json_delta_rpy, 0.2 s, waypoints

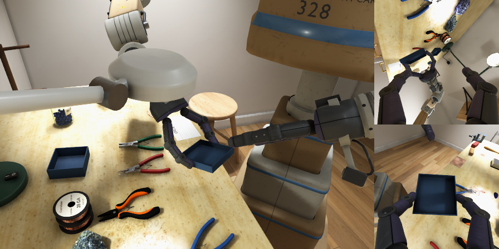R 412 -186 116, 18 78 -60, 98 -17 7, 79, tips 0 -50 146, 0 46 147. L 461 -83 217, 16 -85 -50, 84 -15 52, 107, tips 0 62 146, 0 -62 146. Camera 802 -35 470, -74 -35 -57, -46 89 4

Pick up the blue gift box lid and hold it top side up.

{"right": {"position": {"x": 8.9, "y": 4.7, "z": 30.0}, "rotation": {"roll": 8.6, "pitch": -2.8, "yaw": -3.1}, "grip": 0.51, "thumb": {"thumb_x": 0.0, "thumb_y": 12.2, "thumb_z": -0.1}, "index": {"index_x": 0.0, "index_y": -19.1, "index_z": -1.4}}, "left": {"position": {"x": 3.6, "y": 1.9, "z": 6.0}, "rotation": {"roll": -3.7, "pitch": -8.3, "yaw": -0.6}, "thumb": {"thumb_x": 0.0, "thumb_y": 0.5, "thumb_z": -0.7}, "index": {"index_x": 0.0, "index_y": -1.3, "index_z": 0.9}}}
